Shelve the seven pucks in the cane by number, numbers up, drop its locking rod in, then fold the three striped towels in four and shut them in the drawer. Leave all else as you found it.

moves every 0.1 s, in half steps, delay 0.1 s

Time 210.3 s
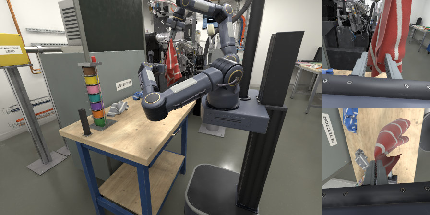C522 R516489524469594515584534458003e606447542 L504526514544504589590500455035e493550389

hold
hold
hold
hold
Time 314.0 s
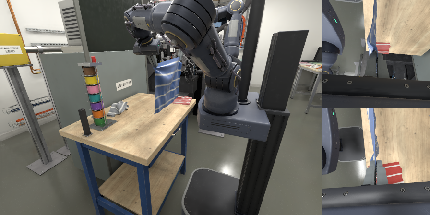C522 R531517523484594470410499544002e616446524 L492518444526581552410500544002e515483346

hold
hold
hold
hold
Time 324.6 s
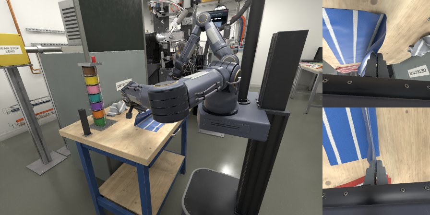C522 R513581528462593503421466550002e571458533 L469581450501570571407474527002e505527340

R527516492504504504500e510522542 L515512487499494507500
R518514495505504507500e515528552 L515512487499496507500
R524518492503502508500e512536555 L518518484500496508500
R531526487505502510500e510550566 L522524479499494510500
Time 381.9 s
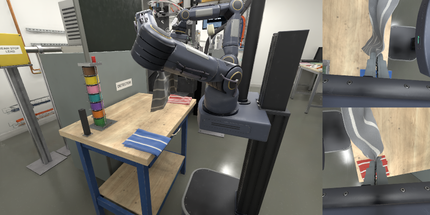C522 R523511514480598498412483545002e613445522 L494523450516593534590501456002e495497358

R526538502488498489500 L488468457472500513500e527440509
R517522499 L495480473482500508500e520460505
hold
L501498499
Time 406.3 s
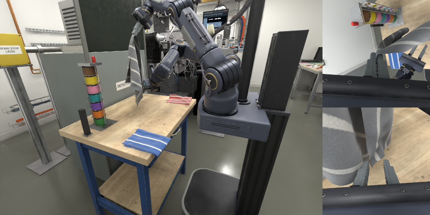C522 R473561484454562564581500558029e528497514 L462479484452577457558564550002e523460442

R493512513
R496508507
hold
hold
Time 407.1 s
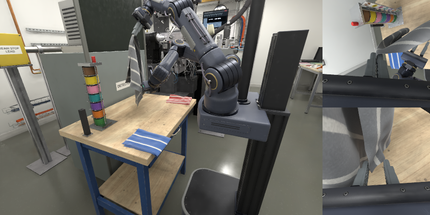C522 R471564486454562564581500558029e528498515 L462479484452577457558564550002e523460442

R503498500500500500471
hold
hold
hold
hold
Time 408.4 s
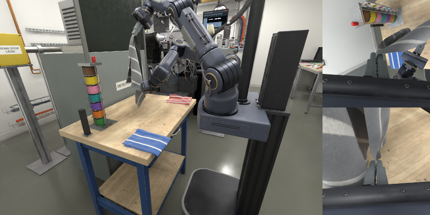C522 R471563486454562564581500558002e528498515 L462479484452577457558564550002e523460442

hold
hold
hold
hold
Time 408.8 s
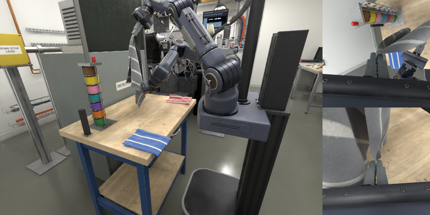C522 R471563486454562564581500558002e528498515 L462479484452577457558564550002e523460442

hold
hold
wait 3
R516496504502484504500 L505500494500506500500
R530492509503468506500 L508504488501514499500
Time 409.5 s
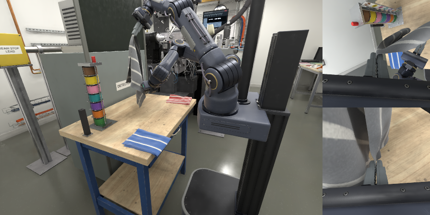C522 R471563486453562563580500560002e529497517 L462479484452577457558564550002e523459441

R537490510503464506500 L511504485504516498500
R537490510503464506500 L509504484503516497500
R536492508502464504500 L507504487503516497500
R534494510502464504500e536480555 L508504488503516497500
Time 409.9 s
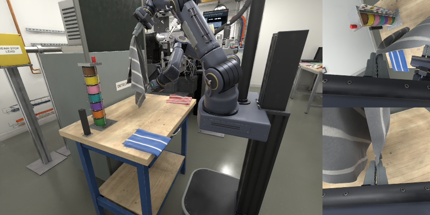C522 R479562489435558549561501579002e536490527 L463480481448578464565563543002e524453431

R534492510503462506500e541482556 L509502487501518499500
R534490510503464506500e545480552 L508504486501518499500
R534490510503464506500e549480553 L509504484503516497500
R533492511503462506500 L509504484501516496500
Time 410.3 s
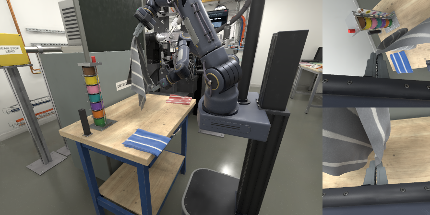C522 R486560491422554530537502593002e545485539 L465481478445579473571561535002e525450421

R532490513503462506500 L511506485501516496500
R532490513503462506500 L511508485503518497500
R529488510500464506500 L512506484501518496500
R527488512500464506500 L511506483501520496500
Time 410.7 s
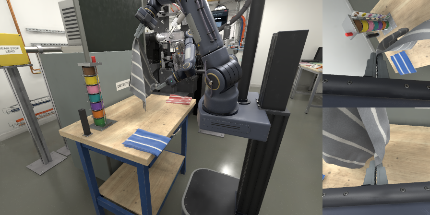C522 R492558493415551511513500599002e556482548 L466483476444581480575559528002e526448415

R525488512499464504500e591492551 L511508485503520494500
R523488513499462504500 L511508483502520491500
R523486513499462504500 L511508483502520491500
R522486512497462503500 L512508484501518493500
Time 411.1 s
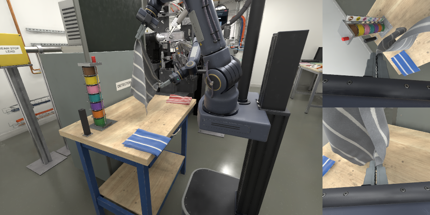C522 R497556496413548487485501599002e576479558 L468485472446583489582555517002e528447406

R520488513497462503500 L511510483501520493500
R520488513497464506500 L511510483501520493500
R520486513497462506500 L512510481501520493500
R519486515499462504500 L513510482502520491500
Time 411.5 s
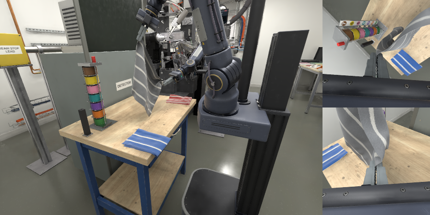C522 R502554499419545462459501591002e596483567 L470487469449586498586551505002e530446398

R519486515499462504500 L513510482502520491500
R519484515497462503500 L512510481501520493500
R519484512497462503500 L513512482501520493500
R519482512500464503500e516550512 L512512481501520493500
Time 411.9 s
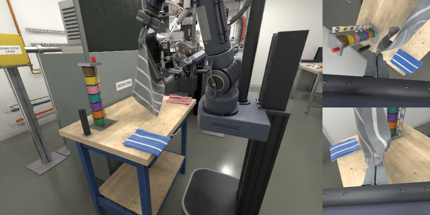C522 R506550503432542440435501576002e611499574 L473490465455589506589546492002e534445392

R520478513510472495500 L513514480501518490500
R523476513519480488500 L516518477500516489500
R523474513526486483500 L516520474497516489500
R522472515528488482500 L517522475495516487500
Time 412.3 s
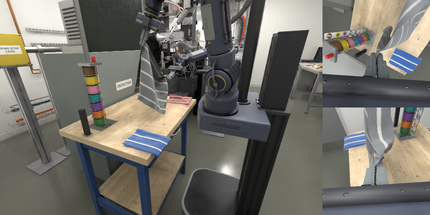C522 R510546507447549431420499560002e613499574 L475493462462592512590539480002e537445386

R521470516529488480500 L517522475497516486500
R521470516530488482500 L517524475498516487500
R520470513530488482500 L517524475498514487500
R522470515532488480500 L517524475495514487500
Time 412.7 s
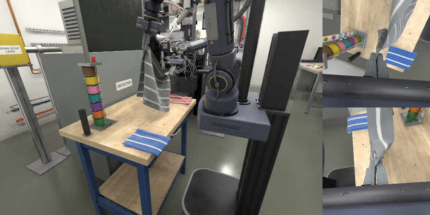C522 R515539511463572441414498552002e611476563 L479499456474596514590529467002e540445383

R522470515532488480500 L519522477495514487500
R522470515530490482500 L519524477497512489500
R523470513530494482500 L517524478497508489500
R523470513533498482500 L516522477497504489500
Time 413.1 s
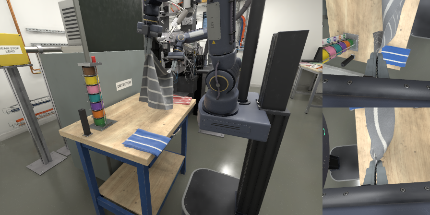C522 R519534514477586455411499545002e608467556 L482504452483598513589521459002e541445382

R520470513535500483500 L516522477497502489500
R522470512535500483500 L517522478497500489500
R523472513533500484500 L517522478497500489500
R523472513533500484500 L516522479497502489500
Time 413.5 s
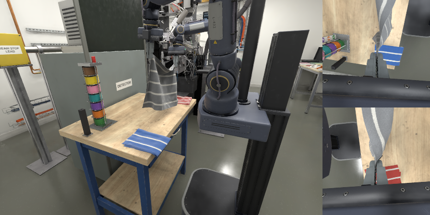C522 R524527518489597479410500545002e606458546 L486509447491599511589513457002e541445381

R525470512533500484500 L516524479497502489500
R523470510533500482500 L515524478498500490500
R522472512533500482500 L516522477498500490500
R522472512530500485500 L516522479495502490500
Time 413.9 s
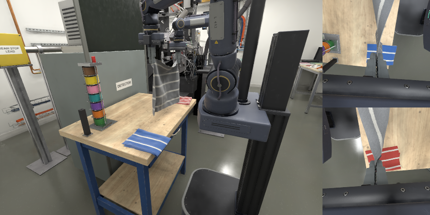C522 R529520521503600507411500545002e601454540 L489515442500600509590504456002e542445380

R516482506519500491500 L511512488497500494500
hold
R503500500
hold
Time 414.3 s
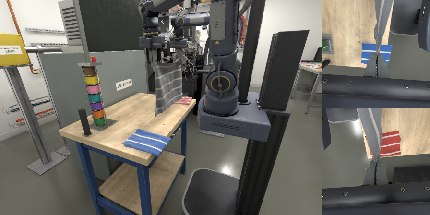C522 R531517522509598519411500545002e599453539 L491517440504600508590500456002e542445380

hold
hold
hold
hold
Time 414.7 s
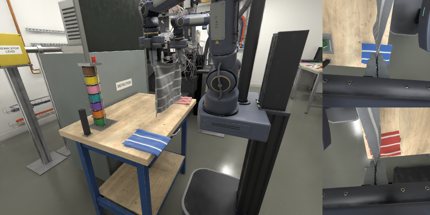C522 R531517522509598519411500545002e599454539 L491517440504600508590500456002e542445380

hold
R522502491504498498500 L521502489
R542506484508498497500 L539506479
R550506481508500497500e528486482 L547508473
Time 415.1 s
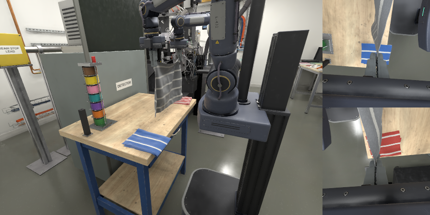C522 R534518521510597521410500544002e602452536 L493518439504600508590500456002e546445378

R550508481508500494500 L547508473
R547512481507498495500 L544512475
R544516481506498497500 L541516476
R546520480 L544520475
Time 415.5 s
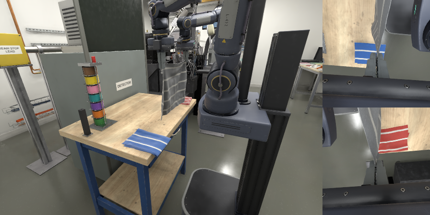C522 R543520518512596526410500544002e606450533 L502520434503600508590500456002e553445375

R542522481501500499500 L542522478
R542526481 L540526480
R537526483 L536526481
R522516491 L522516488
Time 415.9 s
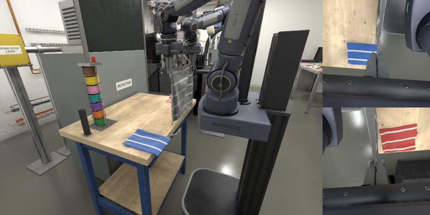C522 R552525514514595528410500544002e614446525 L510525429503600508590500456002e562446371

hold
R500500500
L500498500
hold
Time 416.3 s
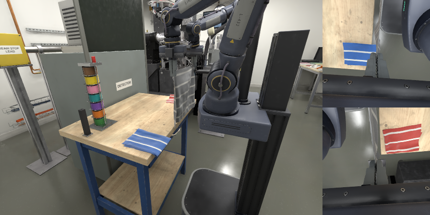C522 R555528512514595528410500544002e616446522 L513528428504600508590500456002e564447370

R500516500 L500516500
R497544503 L497544503
R493562505 L493562505
R493564505 L492564506
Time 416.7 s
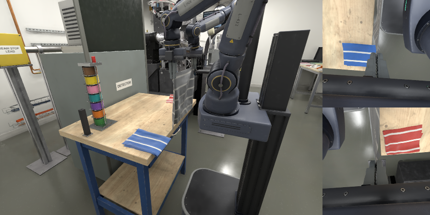C522 R555534513514595528410500544002e609448530 L513534428504600508590500456002e560446372

R492564506 L492564506
R488562508 L489562506
R479556511e437536548 L479556511
R468552517e435540547 L467552518
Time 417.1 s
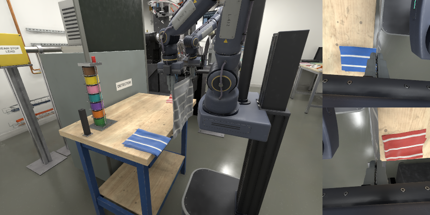C522 R552548514514595528410500544002e596455541 L510548430504600508590500456002e548445377

R457542523e443538535 L457542523
R450534525e449536529 L453534525
R450528525e456534525 L450528525
R449524526 L449524526
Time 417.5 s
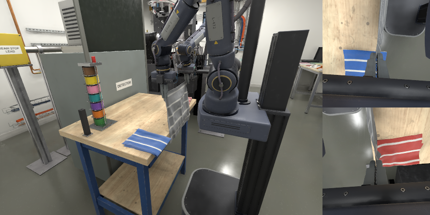C522 R543556519514595527410501544002e586461547 L501556434504600507590500456002e535446383

R449522526 L449522526
R446524526 L447522528
R446524526 L446522526
R445522528 L445522528
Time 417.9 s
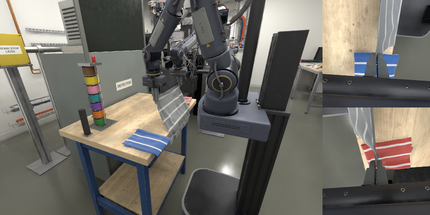C522 R531562525514595528410500544002e577468551 L490562440504600507590500456002e522450390

R446518526e467534513 L447520528
R449516526 L449516526
R452516526500500503500 L450514525501500501500
R451512523502498504500 L451512523503500503500
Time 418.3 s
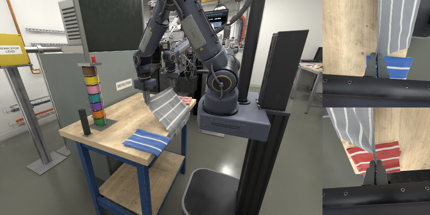C522 R519567531514595527410501544002e570476553 L478567446504600507590500456002e512456396

R453508522 L454510523
R451508523503498503500 L454508523502500504500
R451508523502498504500e475526501 L453506525
R451506523502500504500e476526502 L451506523502500504500
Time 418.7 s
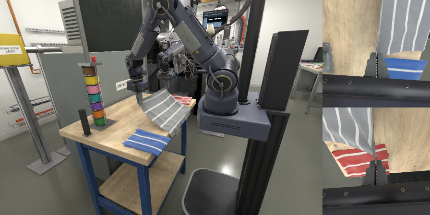C522 R508569536512595528410499543002e564480553 L467569452502600509590502456002e505461400

R453506525502500504500e476526500 L451506523
R453506522502498504500 L451506523502500504500
R465504517 L465504517
R486500506 L488500508
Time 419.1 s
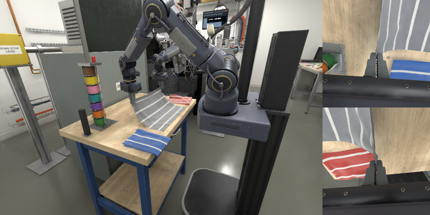C522 R496571542509595529410496543002e558486552 L454571458500600510590505456002e498467405

hold
hold
hold
hold
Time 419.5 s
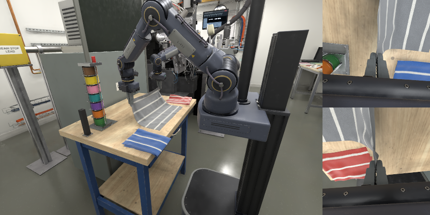C522 R495571542509595530409495542002e558486552 L454571458499599510590505456002e498467405

hold
hold
hold
hold
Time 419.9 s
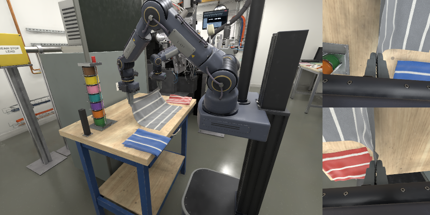C522 R495571542509595529410495542002e558486552 L454571458499600510590505456002e498467405

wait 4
R512508492506496508500 L512508492505498507500
R525516485509494517500 L525516485508498515500
R535514480508494518500 L533514482509498519500
R536510479505494515500 L536510481509498517500
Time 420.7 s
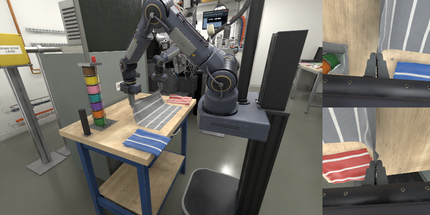C522 R497573541503594533409488540002e560484553 L456573457494599513590511457002e500465404

R540508477506494514500 L542508478508500515500
R543506477506496514500e521484503 L543504477506500514500
R544504478505496513500 L543504477506498514500
R544506478506496514500 L544508475506498514500
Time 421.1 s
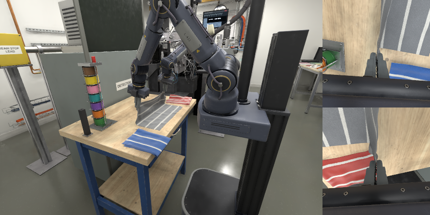C522 R506575536491592537410476536002e565480553 L464575452482597519588524459002e507459402

R543510477506496514500 L543512477505498515500
R542514478505494515500 L543516480505500515500
R539518481505494515500 L543518483506500514500
R536520484503496514500 L537518483506498514500
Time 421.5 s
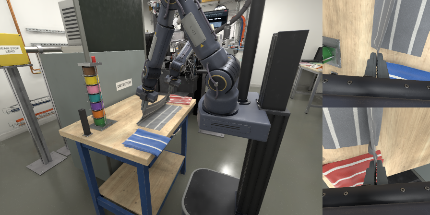C522 R515578531479589541412465531002e568476552 L473578447471593523585536461002e516453410

R533522482503496514500e492518509 L532520480505498515500e535514619
R532524483505496513500e484528512 L528522482504498517500
R529526486503496511500 L526524483503498514500
R526528486505498510500 L525528485503500511500
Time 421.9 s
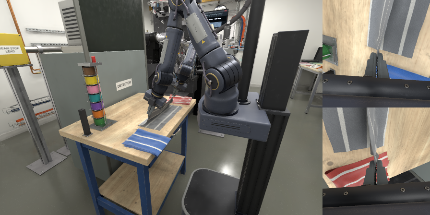C522 R522583528469585542415455527002e566480554 L481583444462589526581546464002e523455434

R525530488505498510500 L522530488503500511500
R522530488505496510500 L521530489503500511500
R521528489503498508500 L521530489503500508500
R517526491 L517528491503500506500
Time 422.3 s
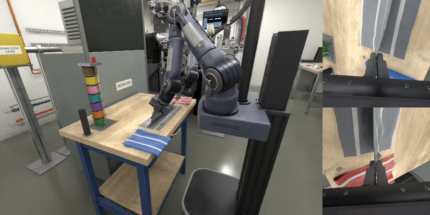C522 R527590525462581544418448524002e560489555 L486589441454584528577553465002e521466450

R514526491502498504500 L512528492502500504500
R512526492502498504500 L512528492502500504500
R511528494502498504500 L514528494504500504500
R511528494500498506500 L512528492504498504500
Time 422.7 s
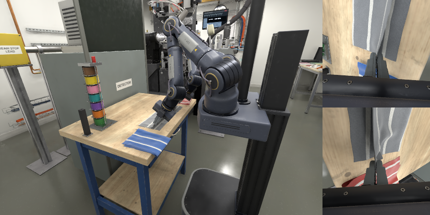C522 R530595524458579544419445522002e555498556 L489596440451582529575557466002e516478458

R508518494 L508518494
hold
L503500500
hold
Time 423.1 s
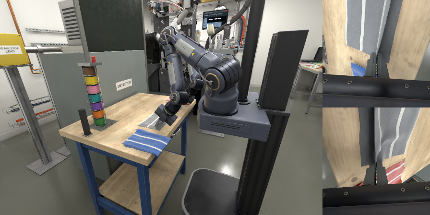C522 R532600523456578544421443522002e552504556 L490600439449581530574558467002e513486461

hold
hold
R500494500500500500520 L501494499500500500520
R501492501 L501490499
R503494500
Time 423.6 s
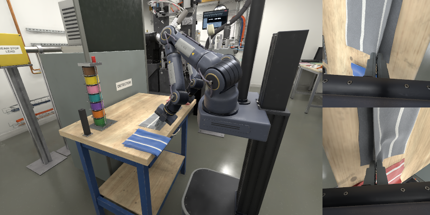C522 R532599523456578544420443522003e553503556 L490599439450581530574558467002e513485461

hold
R500498497
hold
hold
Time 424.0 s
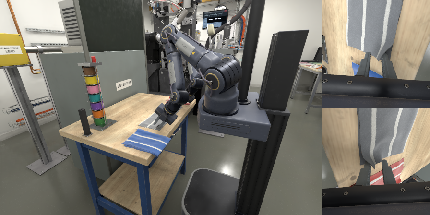C522 R532599523456578544421443522022e553502556 L490599439450581530574558467022e514484461

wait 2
R504498498
R511498494499502499500 L511498494499502499500
R521498489496502496500 L521498489497502494500
R525496488494502495500 L523496486497500494500
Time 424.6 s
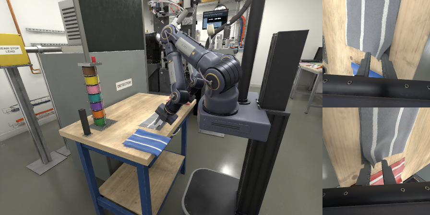C522 R533599522457579543420444523022e553502556 L492599438451582530575557466022e514484461

R525496488494502495500 L523496486497500494500
R525498488494502495500 L525498488497500492500
R522496488494502495500 L524496489497500492500
R514480488491500498500 L517480491495500493500
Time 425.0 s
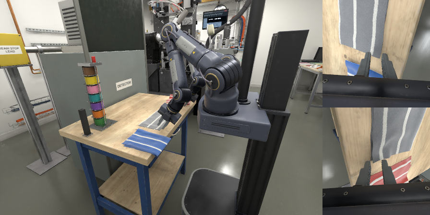C522 R538598520461583540418449527022e554502557 L497598436455585527578552465022e514482460

R505462488489500500500e540454510 L508464494495500493500
R501456487487502502500e549444509 L506456497497500492500
R501456487486502501500e553438505 L504454496497500492500e544416440
R501456487487500502500 L504456496497502492500e547424437
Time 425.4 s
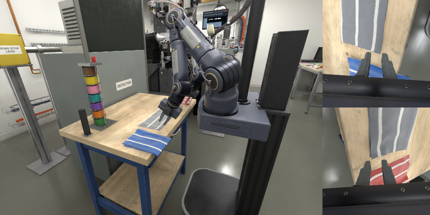C522 R539589517461587532419452532022e564489559 L499589435461589525581546463022e522465449

R500458489489500500500 L504460498495502493500e542432433
R500474492492500500500 L503476497e526458454
R500492497 L501492499499500499500e509486484
Le501498499
